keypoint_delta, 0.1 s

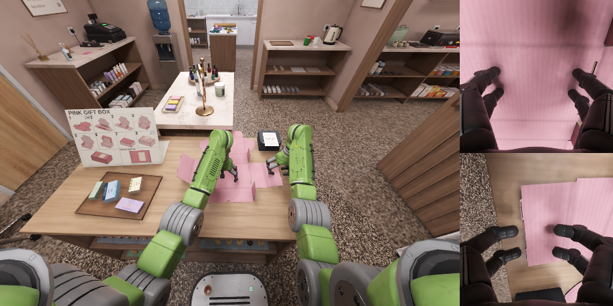R 243 641 470, -14 99 0, -99 -14 -2, 45, tips 18 -31 130, 18 30 131, -18 31 131, -18 -30 131. L -34 645 441, 0 100 0, -100 0 -2, 105, tips 18 60 147, 18 -61 147, -18 -61 147, -18 61 147. Base. Camera 662, 0 73 69, 100 0 0

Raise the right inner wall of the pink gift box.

R499514501496499500505501501t500500500i500500500m500500500r500501500 L502512499489497498499504500t500501499i500494500m500500500r500500500 B500500500
